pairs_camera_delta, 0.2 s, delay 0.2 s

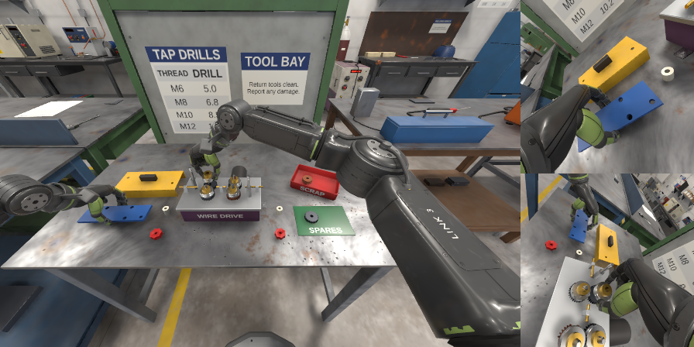R -162 3 543, -1 76 65, -94 -22 25, 20, tips 15 22 124, 15 71 125, 7 45 62, -10 43 56, -22 42 51. L -453 121 548, 0 76 65, 2 65 -76, 52, tips 15 -13 124, 24 -80 125, 6 -80 126, -10 -43 56, -22 -41 51. Base. Head 0 40. Camera 1318, 0 -76 -64

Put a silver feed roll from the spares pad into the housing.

R: position x=+0 y=+8 z=+6 rotation rx=-0.1 ry=+0.0 rz=+0.0 grip=-15 thumb thumb_x=+2 thumb_y=+25 thumb_z=-7 index index_x=+4 index_y=-25 index_z=-8 middle middle_x=+0 middle_y=+0 middle_z=+1 ring ring_x=+0 ring_y=+0 ring_z=+0 little little_x=+1 little_y=-1 little_z=+1 | L: position x=+0 y=+0 z=-1 grip=-15 thumb thumb_x=+2 thumb_y=-30 thumb_z=-7 index index_x=-2 index_y=+15 index_z=-3 middle middle_x=+0 middle_y=+17 middle_z=-4 ring ring_x=+0 ring_y=+0 ring_z=+0 little little_x=+0 little_y=+0 little_z=+0 | base forward=+0 left=+0 turn_left=+0.0
